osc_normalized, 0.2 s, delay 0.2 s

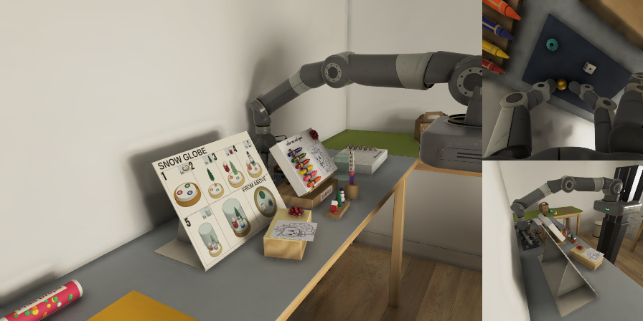R 796 -171 30, 0 0 -100, -45 89 0, 23, tips 0 -24 176, 30 122 160, 0 22 178, -30 124 157. Camera 4 1113 518, 56 -79 -27, -82 -56 -6

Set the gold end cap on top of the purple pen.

[0.000, 0.000, 0.000, 0.000, 0.000, 0.000, 0.80, 0.000, 0.023, 0.000, 0.000, -0.006, 0.006, 0.000, -0.026, 0.001, 0.000, 0.000, 0.000]
